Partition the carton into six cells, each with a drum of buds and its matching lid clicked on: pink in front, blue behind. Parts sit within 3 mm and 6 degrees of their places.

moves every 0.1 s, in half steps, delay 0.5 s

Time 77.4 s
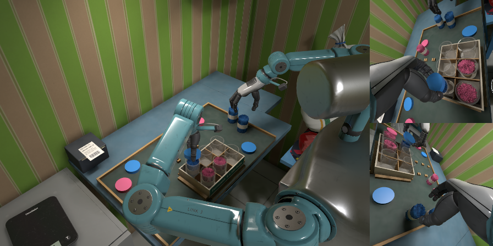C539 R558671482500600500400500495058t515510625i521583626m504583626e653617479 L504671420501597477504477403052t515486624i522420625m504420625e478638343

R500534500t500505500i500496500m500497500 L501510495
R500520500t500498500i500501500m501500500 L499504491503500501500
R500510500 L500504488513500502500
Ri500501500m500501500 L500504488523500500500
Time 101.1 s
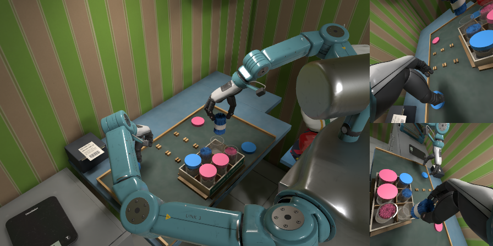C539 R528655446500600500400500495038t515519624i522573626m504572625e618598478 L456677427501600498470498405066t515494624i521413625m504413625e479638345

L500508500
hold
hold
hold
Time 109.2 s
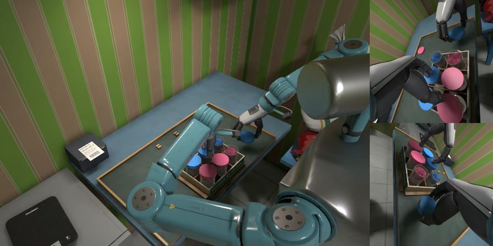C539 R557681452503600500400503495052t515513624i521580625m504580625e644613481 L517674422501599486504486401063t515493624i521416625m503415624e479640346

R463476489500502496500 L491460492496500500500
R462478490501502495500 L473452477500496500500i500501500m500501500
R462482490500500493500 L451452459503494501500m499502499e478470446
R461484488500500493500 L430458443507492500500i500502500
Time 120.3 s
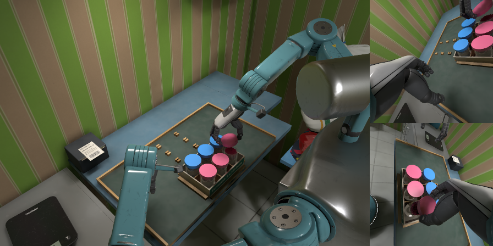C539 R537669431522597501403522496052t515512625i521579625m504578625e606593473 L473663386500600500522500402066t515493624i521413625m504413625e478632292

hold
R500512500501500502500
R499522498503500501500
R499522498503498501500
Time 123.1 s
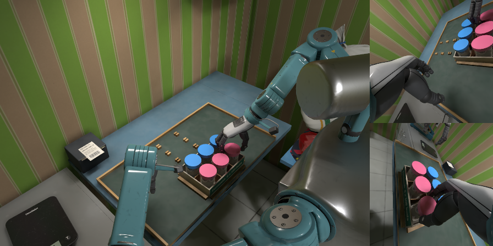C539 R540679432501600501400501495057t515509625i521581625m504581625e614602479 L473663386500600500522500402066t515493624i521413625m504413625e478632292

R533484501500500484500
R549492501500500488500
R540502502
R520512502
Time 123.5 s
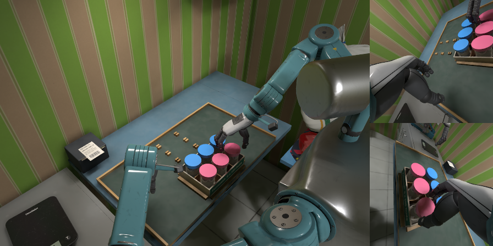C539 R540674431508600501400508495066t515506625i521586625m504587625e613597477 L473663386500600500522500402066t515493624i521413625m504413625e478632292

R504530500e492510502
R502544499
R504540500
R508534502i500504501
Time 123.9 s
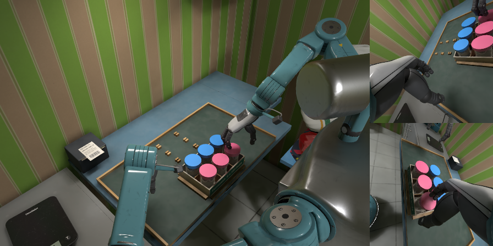C539 R549672432517599501402517495065t515507625i521587625m504587625e617594476 L473663386500600500521500402066t515493624i521413625m504413625e478632292

R508512502i500506502m500506502
R508490502m500507502
R505476501i500505501
R502462503m500502500
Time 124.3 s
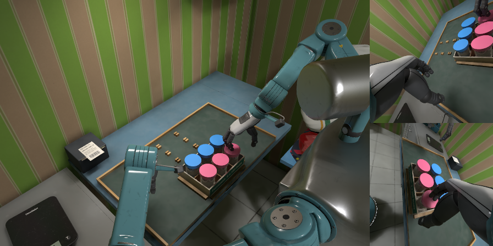C539 R548675431513599501401513495061t515507625i521583624m504583624e617596477 L473663386500600500522500402066t515493624i521413625m504413625e478632292

R508448514500500500500i500499499m500499499
R514438529501500506500i500498499m500498499e561480497
R525438550502500511500e589496502
R532448567502500515500m500499500e607520505
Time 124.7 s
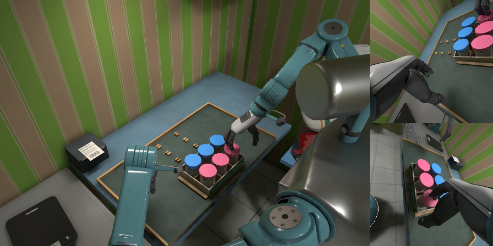C539 R549672432516599500401516495067t515507625i521588626m504589626e618594477 L473664386500600500522500402066t515493624i521413625m504413625e478633292

R533466569500500516500
R529484562499500514500
R521504544501500509500
R511518523501500506500
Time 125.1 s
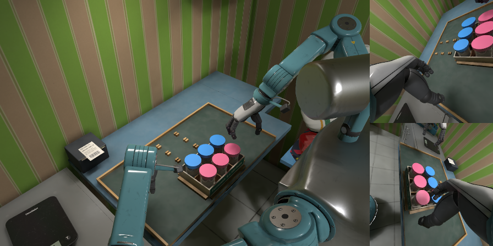C539 R552660438512599501401512496066t515507625i521587625m504588625e631591476 L473663386500600500522500402066t515493624i521413625m504413625e478632292

R503518510
R499512503
hold
hold
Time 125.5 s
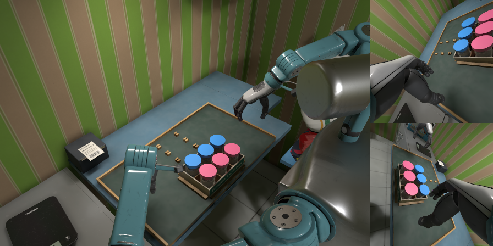C539 R558656451501600501400501495065t515507625i521587625m504587625e650600477 L473663386500600500522500402066t515493624i521413625m504413625e478632292

hold
hold
hold
hold
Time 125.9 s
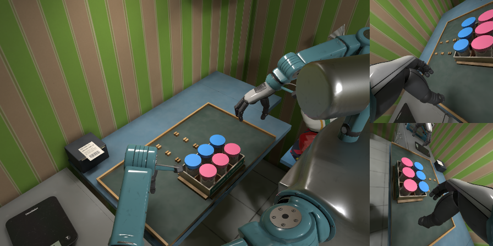C539 R558659452500600501400500495065t515507625i521587625m504587625e651602477 L473663386500600500522500402066t515493624i521413625m504413625e478632292

hold
hold
hold
hold
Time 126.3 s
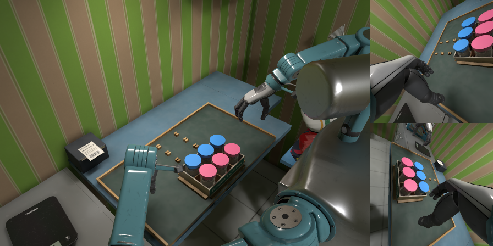C539 R558659452500600501400500495065t515507625i521587625m504587625e651602477 L473663386500600500522500402066t515493624i521413625m504413625e478632292

hold
hold
hold
hold
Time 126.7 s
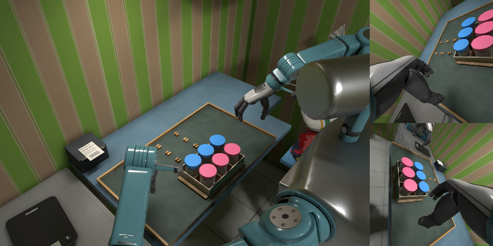C539 R558659452500600501400500495065t515507625i521587625m504587625e651602477 L473663386500600500522500402066t515493624i521413625m504413625e478632292

done
